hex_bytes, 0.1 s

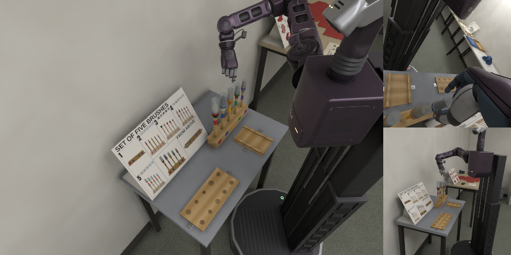R 121 717 854, 0 100 0, 13 0 -99, 22, tips 13 15 104, 13 64 105, 6 37 63, -8 34 55, -18 33 50. Base. Camera 1058, -5 77 63, 100 7 0

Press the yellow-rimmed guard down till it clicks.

done
